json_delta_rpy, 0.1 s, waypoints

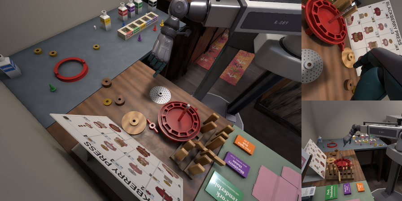R 307 -562 171, 4 -34 -94, 96 29 -6, 55, tips 15 -3 122, 15 97 120, 6 36 87, -9 32 79, -18 32 71. Base. Camera 775 -471 641, -53 -9 -85, -33 94 10

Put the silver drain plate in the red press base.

{"arm": {"position": {"x": -1.8, "y": -2.7, "z": 1.5}, "rotation": {"roll": 5.6, "pitch": -2.6, "yaw": -10.3}, "thumb": {"thumb_x": 0.2, "thumb_y": 0.0, "thumb_z": 0.0}, "index": {"index_x": 0.0, "index_y": 0.3, "index_z": 0.5}, "middle": {"middle_x": 0.0, "middle_y": 0.0, "middle_z": -0.1}, "ring": {"ring_x": 0.0, "ring_y": 0.3, "ring_z": -0.5}, "little": {"little_x": 0.0, "little_y": 0.4, "little_z": -0.2}}, "base": {"forward": -0.3, "left": -0.1, "turn_left": 0.0}}
